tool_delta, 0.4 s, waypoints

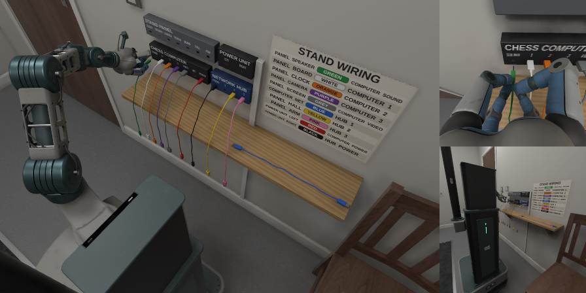R -321 767 1025, 45 59 67, 35 57 -74, 9, tips 0 -14 158, 21 0 125, 0 14 160, -14 0 160. Base. Camera 1693, 0 80 61, 100 0 0

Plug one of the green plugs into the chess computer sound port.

R500500500500500500491i500500500m500492497r507500497 B500500500
